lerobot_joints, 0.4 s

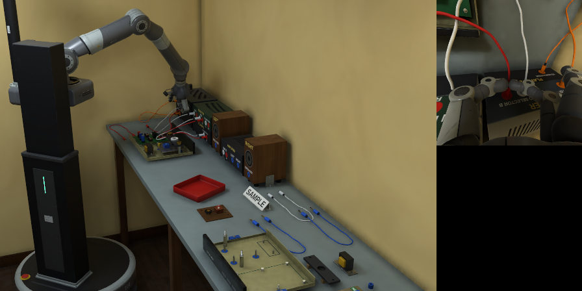R joints 42 63 19 80 -9 31 -88, 700 -282 922, 32 12 -94, 64 70 31, 0, tips 0 -14 158, 30 108 169, 0 9 160, -30 109 169. Torso joints 923. Base. Camera -2003 -1590 1860, 87 35 -36, 37 -93 0
{"j1.pos": 42.3, "j2.pos": 62.8, "j3.pos": 19.1, "j4.pos": 80.0, "j5.pos": -9.0, "j6.pos": 31.5, "j7.pos": -88.4, "grip.pos": 0, "thumb_x.pos": 0.0, "thumb_y.pos": -14.0, "thumb_z.pos": 158.2, "index_x.pos": 30.3, "index_y.pos": 108.1, "index_z.pos": 168.8, "middle_x.pos": 0.0, "middle_y.pos": 9.1, "middle_z.pos": 160.0, "ring_x.pos": -30.3, "ring_y.pos": 108.8, "ring_z.pos": 168.7, "t1.pos": 922.6, "forward.pos": 0.0, "left.pos": 0.0, "turn_left.pos": 0.0}

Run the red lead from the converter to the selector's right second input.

{"j1.pos": 42.6, "j2.pos": 61.9, "j3.pos": 19.6, "j4.pos": 81.4, "j5.pos": -9.7, "j6.pos": 31.9, "j7.pos": -89.7, "grip.pos": 10, "thumb_x.pos": 0.0, "thumb_y.pos": -20.0, "thumb_z.pos": 158.2, "index_x.pos": 30.3, "index_y.pos": 124.3, "index_z.pos": 157.7, "middle_x.pos": 0.0, "middle_y.pos": 18.1, "middle_z.pos": 160.0, "ring_x.pos": -30.3, "ring_y.pos": 124.8, "ring_z.pos": 156.7, "t1.pos": 922.6, "forward.pos": 0.0, "left.pos": 0.0, "turn_left.pos": 0.0}
